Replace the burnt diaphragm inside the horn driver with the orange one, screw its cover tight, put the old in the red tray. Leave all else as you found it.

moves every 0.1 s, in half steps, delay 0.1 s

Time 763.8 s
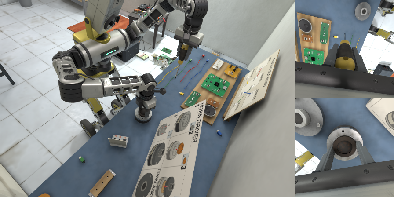C549 R513674376500600500552500414054e446609351 L553612413500600500419500559032e536576481

R509408505500498500500e500460518
R536426516500492500500
R567466530500484500500
R587494539500478500500
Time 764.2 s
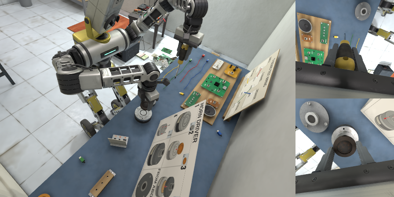C549 R518659378500600500555500417054e452603357 L552612413500600500419500559032e536576481

R591506539500478500500
R581524535500482500500
R565544529499484498500
R538580515
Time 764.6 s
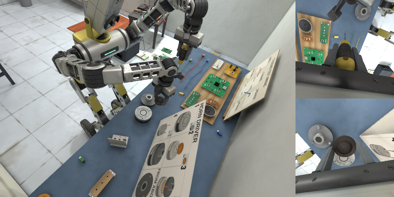C549 R536662386499600501567501426054e468608369 L553612413500600500419500559032e536576481

R515604504
R503592501500500500500
R500560500
R500536500
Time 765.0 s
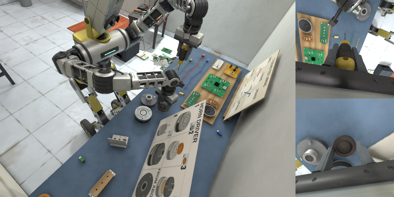C549 R539679388500600501569501427054e470616368 L553612413500600500419500559032e536576481

R500522500499500498512
R500510500
R497502499500500500500
hold
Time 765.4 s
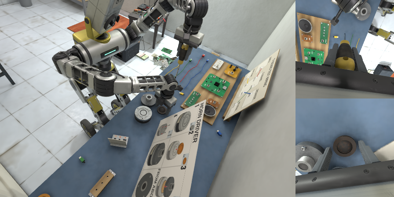C549 R540684388500600500569500428066e471619368 L553612413500600500419500559032e536576481

R500500500
hold
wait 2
R500448500
R499400498e492446511
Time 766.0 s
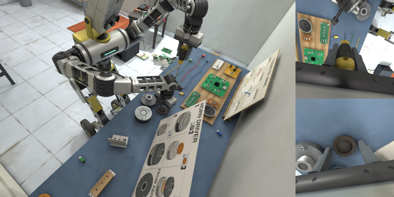C549 R539683388500600500569500428066e470617368 L553612413500600500419500559032e536576481

R492384493
R481404483
R455438457500504500500
R431470433
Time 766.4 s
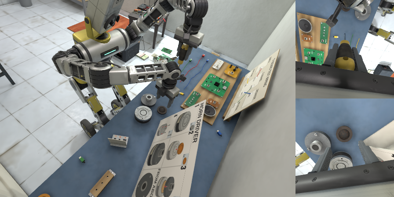C549 R538663386500600500569500428066e467608368 L553612413500600500419500559032e536576481

R416488420501506502500
R412494418501506502500
R412498416
R411498414500504500500e405498454
